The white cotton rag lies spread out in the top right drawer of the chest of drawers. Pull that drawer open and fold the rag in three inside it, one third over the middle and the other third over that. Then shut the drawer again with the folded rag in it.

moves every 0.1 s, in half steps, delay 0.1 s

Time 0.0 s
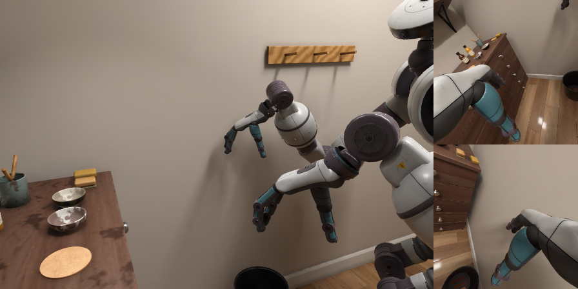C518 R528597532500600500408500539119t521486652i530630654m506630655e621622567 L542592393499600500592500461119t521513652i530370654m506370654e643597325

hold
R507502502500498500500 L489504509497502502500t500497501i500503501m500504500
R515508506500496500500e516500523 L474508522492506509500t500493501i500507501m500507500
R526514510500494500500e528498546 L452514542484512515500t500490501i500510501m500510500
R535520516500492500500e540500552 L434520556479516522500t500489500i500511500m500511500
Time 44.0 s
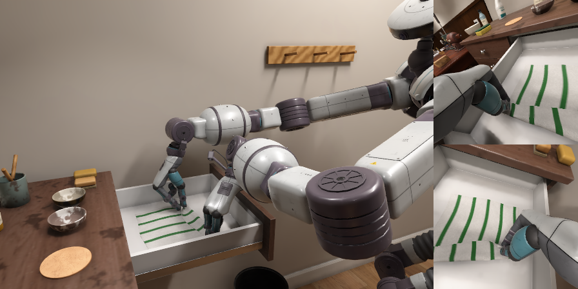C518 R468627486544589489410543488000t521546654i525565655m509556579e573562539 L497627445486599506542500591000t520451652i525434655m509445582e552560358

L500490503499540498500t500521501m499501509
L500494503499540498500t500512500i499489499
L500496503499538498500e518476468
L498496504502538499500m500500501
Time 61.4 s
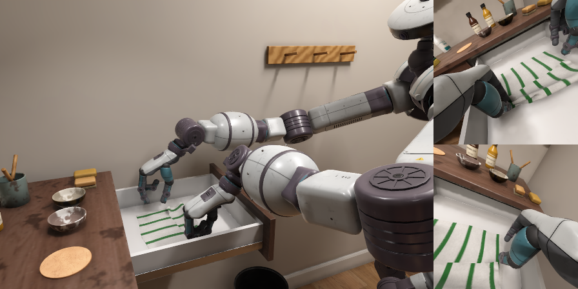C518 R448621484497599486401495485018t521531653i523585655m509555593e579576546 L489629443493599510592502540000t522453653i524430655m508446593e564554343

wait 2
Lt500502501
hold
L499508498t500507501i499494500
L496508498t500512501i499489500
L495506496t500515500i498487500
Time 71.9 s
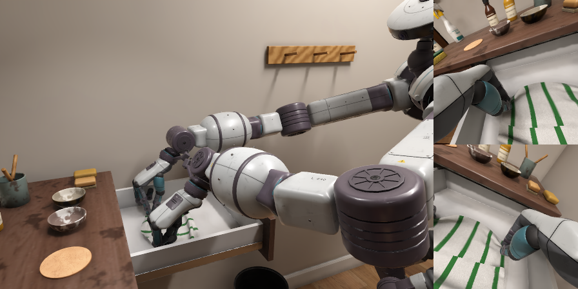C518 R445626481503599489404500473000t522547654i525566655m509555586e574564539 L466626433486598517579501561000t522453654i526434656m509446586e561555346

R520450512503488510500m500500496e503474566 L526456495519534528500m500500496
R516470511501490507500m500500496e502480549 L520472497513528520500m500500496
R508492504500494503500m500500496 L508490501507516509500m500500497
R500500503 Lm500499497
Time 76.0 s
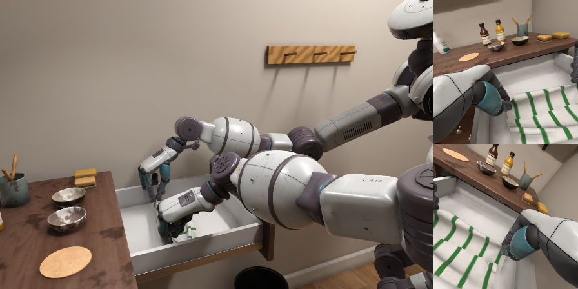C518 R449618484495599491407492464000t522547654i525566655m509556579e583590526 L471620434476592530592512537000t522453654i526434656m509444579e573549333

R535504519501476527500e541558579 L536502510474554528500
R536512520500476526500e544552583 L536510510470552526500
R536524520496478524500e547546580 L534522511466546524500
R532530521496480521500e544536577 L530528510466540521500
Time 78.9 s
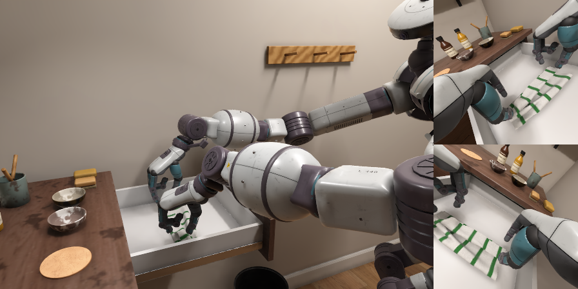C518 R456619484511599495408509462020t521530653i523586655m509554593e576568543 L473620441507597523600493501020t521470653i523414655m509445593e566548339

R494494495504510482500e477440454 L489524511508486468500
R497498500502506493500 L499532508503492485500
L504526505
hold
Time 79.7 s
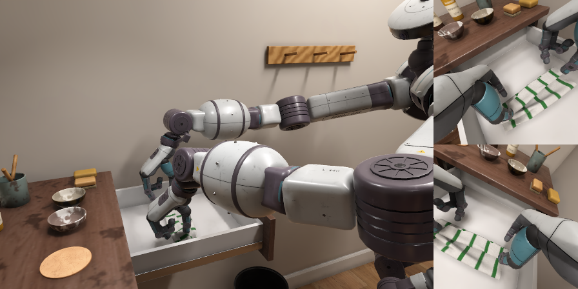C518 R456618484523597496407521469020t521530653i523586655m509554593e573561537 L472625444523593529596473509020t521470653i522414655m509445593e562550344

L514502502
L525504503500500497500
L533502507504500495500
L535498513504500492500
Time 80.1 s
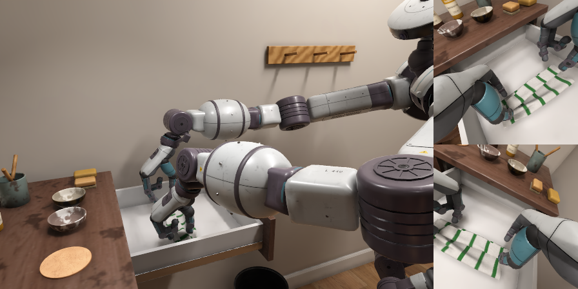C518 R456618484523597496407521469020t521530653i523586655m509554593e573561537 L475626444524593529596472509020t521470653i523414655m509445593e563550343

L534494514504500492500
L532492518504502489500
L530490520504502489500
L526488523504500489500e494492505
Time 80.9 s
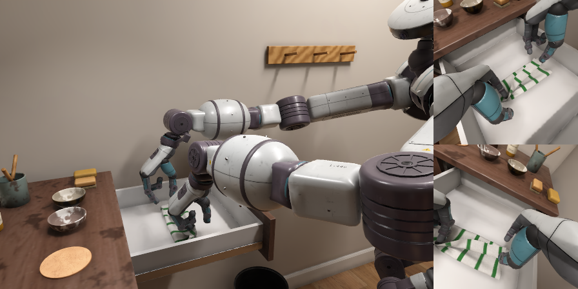C518 R456618484523597496407521469020t521530653i523586655m509554593e573561537 L487623452533589533593463508020t521470653i523414655m509445593e563549342

hold
hold
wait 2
R500478503t500499500i499502500e496482508 L497502512502500503500
R496452505t500495500i499505499e494462515 L494504525506498505500
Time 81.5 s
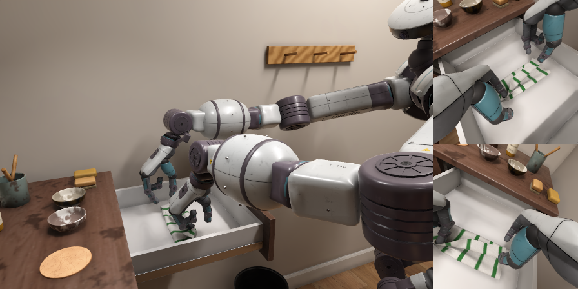C518 R456617484523597496407521469020t521530653i523586655m509554593e572560537 L487623453532589533593463507020t521470653i522414655m509445593e563549343

R493420511501498502500t500492500i499508499e490430523 L490506536509496505500
R495402514t500489500i499510500e487410525 L488506537511496507500
R494388515i499508500e489396521 L486504541513498507500
R495388514502500499500e495400509 L486504541515498509500
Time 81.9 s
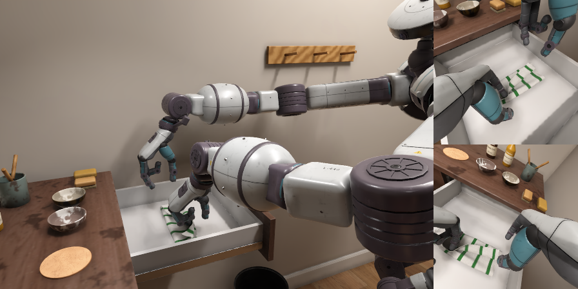C518 R455599486522597497407520468035t521520653i521596655m509554593e570544542 L485624461528587540594467507020t521470653i522414655m509445593e561551345

R493388513i500502500e496412495 L485504539515496509500
R493388513503500500500e497426490 L485504537515496509500
R493392513e498438484 L487504533513498507500
R494400512e497444480 L488504527512498506500
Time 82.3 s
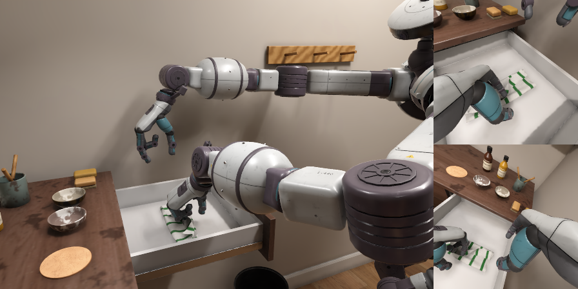C518 R453577489522598499407520469038t521518653i521598655m509554593e570528541 L482624469523584549596471505020t521470653i522414655m509445593e560554347

R495424509500498500500 L494502515
R498450507
R500476503 L498498501
hold
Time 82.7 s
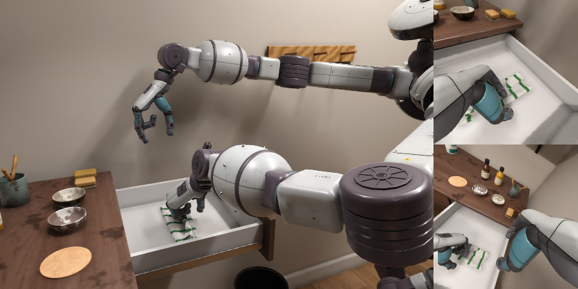C518 R453565490522598499408520468038t521518653i521598655m509554593e570522539 L481624471521583552596472505020t521470653i522414655m509445593e559555348

hold
hold
hold
hold
hold
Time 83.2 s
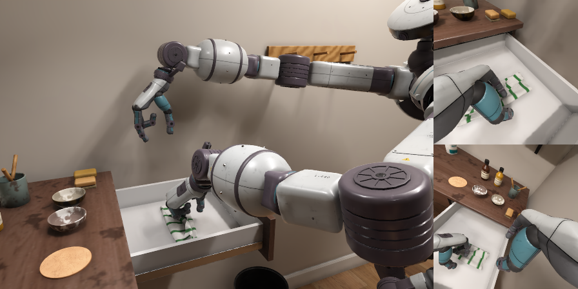C518 R453565490522598499408520468038t521518653i521598655m509554593e570522538 L481624471521583552596472505020t521470653i522414655m509445593e559555348

hold
hold
L487498493500500503500
L475496487498500504500
L462500484496500505500
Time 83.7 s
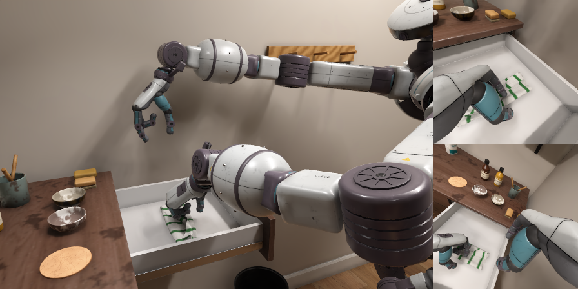C518 R453565490522598499408520468038t521518653i521598655m509554593e570522538 L479624470520583552596473505020t521470653i523414655m509445593e559555348

L460506491498500507500
L462510507
L468508524504500505500
L474504538507500502500e479508529
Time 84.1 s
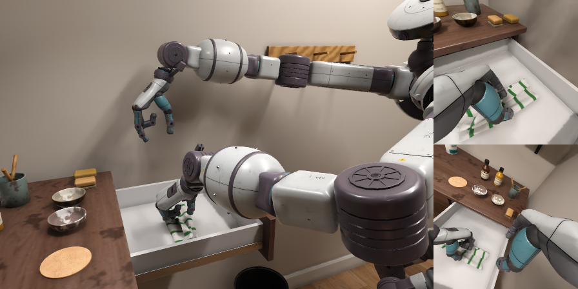C518 R453565490522598499408520468038t521518653i521598655m509554593e570522538 L472625470518584551597476505020t521470653i523414655m509445593e557557351

L480504543507500502500
L486502547507500499500
L492502549509500498500
L497500548509500495500
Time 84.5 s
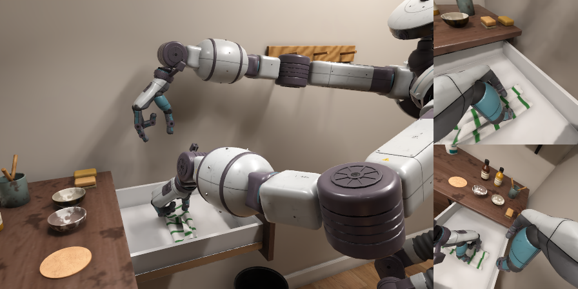C518 R453565490522598499408520468038t521518653i521598655m509554593e570522538 L468626479518582555597476504020t521470653i523414655m509445593e553559357

L503500546509502495500
L515498542506500495500
L527498538505500494500
L536496533502500493500
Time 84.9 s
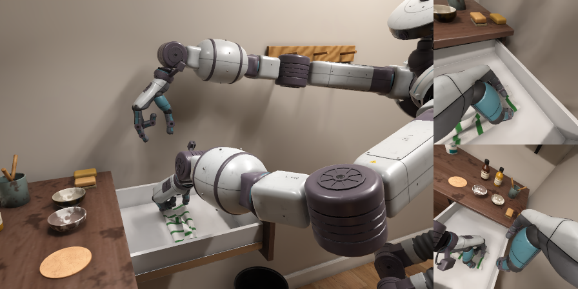C518 R452565490522598499408520468038t521518653i521598655m509554593e570522538 L470625488521578559596473502020t521470653i522414655m509445593e551562361

L538496526502500493500e498496501
L537496522504500495500
L531498517502500496500
L517500509
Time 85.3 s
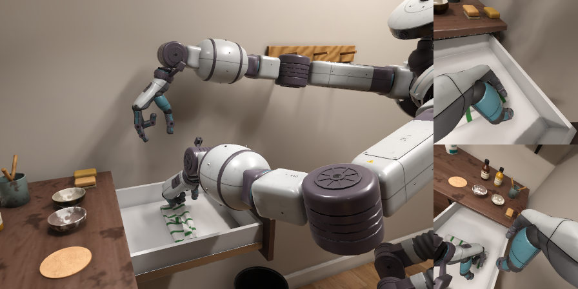C518 R453565490522598499408520468038t521518653i521598655m509554593e570522538 L477624493524576561595469501020t521470653i522414655m509445593e551561361

hold
L500500500
hold
hold
L499478493497502500500
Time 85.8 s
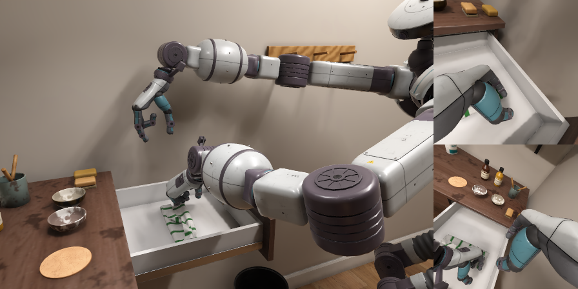C518 R453565490522598499408520468038t521518653i521598655m509554593e570522538 L479624494525576560595468501020t521470653i522414655m509445593e550561362

L497456480493502501500
L492446451487502503500
L493456422481504502500e516458462
L492474398478502502500e524458453
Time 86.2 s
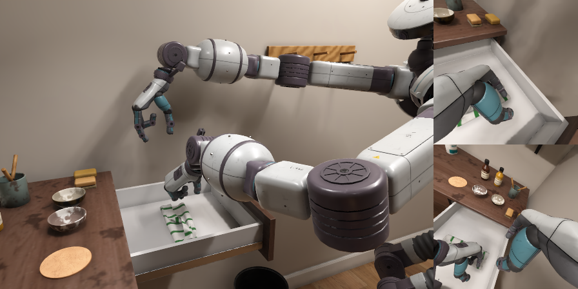C518 R453565490522598499408520468038t521518653i521598655m509554593e570522538 L477616485524581554595470502020t521470653i522414655m509445593e552556357

L490486386478502502500
L491498383478502502500
L489496385480502500500
L490498386480500500500
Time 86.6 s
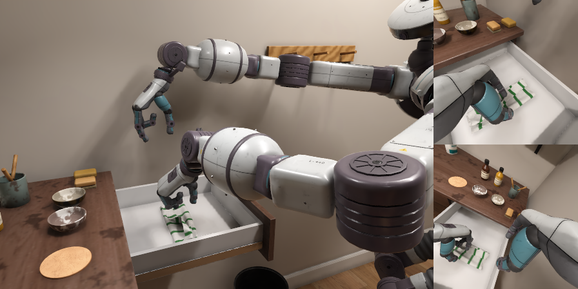C518 R453565490522598499408520468038t521518653i521598655m509554593e570522538 L475615461524588541596472506020t521470653i522414655m509445593e559550347

L493502389480500500500e530476464
L497522408480502500500e525480470
R498500501 L501538433483502501500
L504546459487502500500
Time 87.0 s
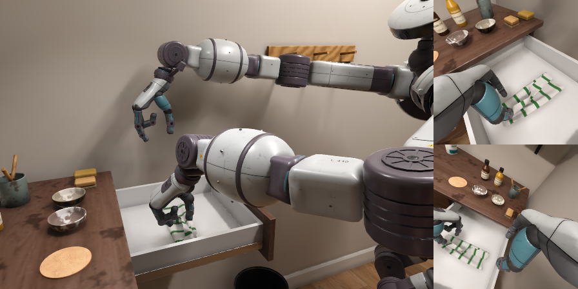C518 R453565490522598499408520468038t521518653i521598655m509554593e570522538 L474619442523593530596473509020t521470653i522414655m509445593e564547341

L503538478492502499500
L503524490
hold
hold
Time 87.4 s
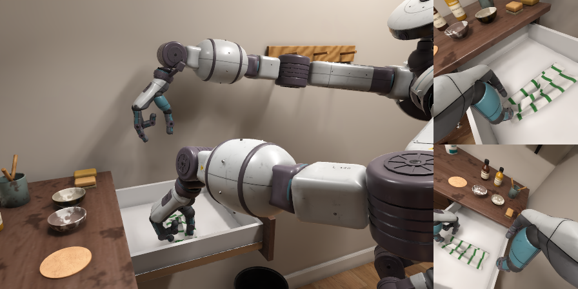C518 R452565490522598499408520468038t521518653i521598655m509554593e570522538 L475624439524594526596473509020t521470653i522414655m509445593e565548341

R500500500
hold
L505504506
L513508520499500498500
L525508529500500497500
L534504531501500494500
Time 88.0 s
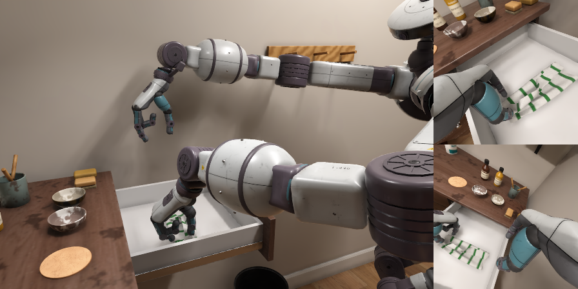C518 R452565490522598499408520468038t521518653i521598655m509554593e570522538 L476625441524593526596473509020t521470653i522414655m509445593e564548342

L543500520502500493500
L549494508504500492500
L552492498504500492500
L552494495504500492500
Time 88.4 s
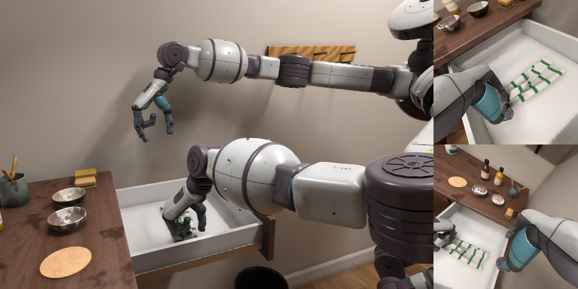C518 R452565490522598499408520468038t521518653i521598655m509554593e570522538 L485624445528592528594468509020t521470653i522414655m509445593e566548339

L553500497502500493500
L553502500
L541484511500502497500
L519456528e494486502
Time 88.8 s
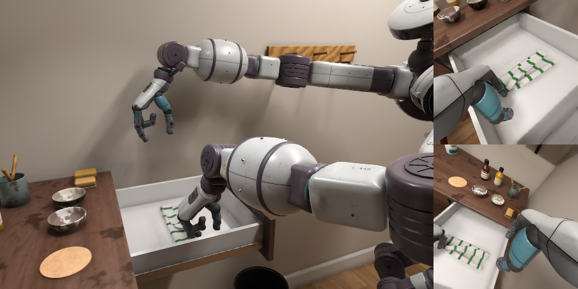C518 R452565490522598499408520468038t521518653i521598655m509554593e570522538 L496624444531591529593465508020t521470653i522414655m509445593e570547335

L481444540503500500500
L436458542504498505500
L403482535503498508500
L386496533504498512500
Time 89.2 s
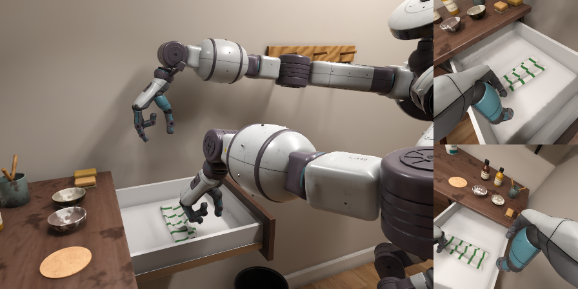C518 R453565490522598499408520468038t521518653i521598655m509554593e570522538 L490615451530591530594467508020t521470653i522414655m509445593e563547342

L395512531504496512500e457516549
L416528529503496510500
L443538524503498508500
L471544518
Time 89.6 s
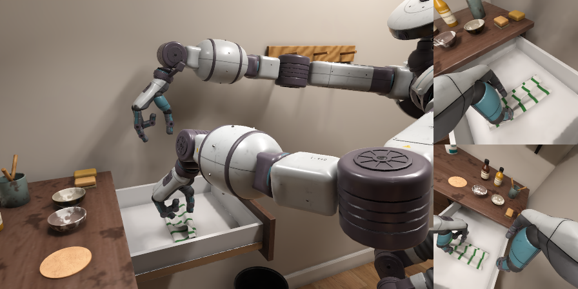C518 R452565490522598499408520468038t521518653i521598655m509554593e570522538 L471618458524591533596472509020t521470653i522414655m509445593e555551351

L489536509
hold
hold
hold
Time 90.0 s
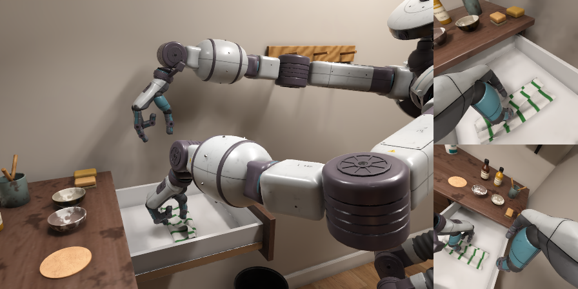C518 R452565490522598499408520468038t521518653i521598655m509554593e570522538 L468624460523591534596473508020t521470653i522414655m509445593e554553353

hold
hold
hold
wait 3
L507504477
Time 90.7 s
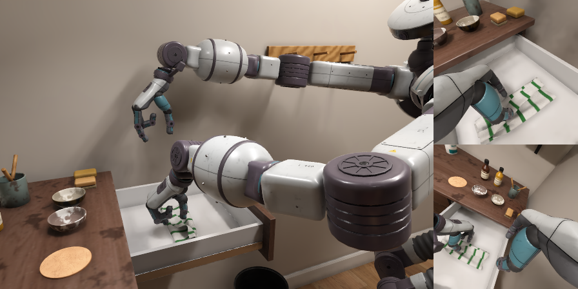C518 R452565490522598499408520468038t521518653i521598655m509554593e570522538 L468624460522591534596473508020t521470653i522414655m509445593e555553353

L517506457
L529508440501498502500
R502498499 L537508443
L548512460506498501500
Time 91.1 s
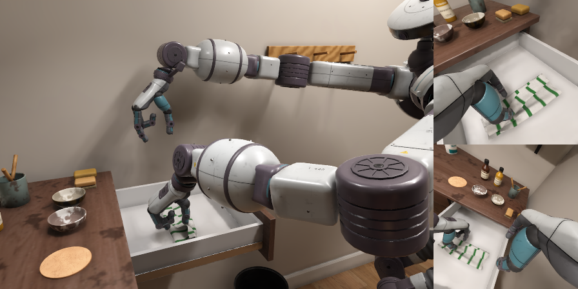C518 R452565490522598499408520468038t521518653i521598655m509554593e570522538 L471624453522591534596474509020t521470653i522414655m509445593e559552347

L549510485507498499500
L546508507510498497500
L537504525513498497500
L518502539514500499500e500500500
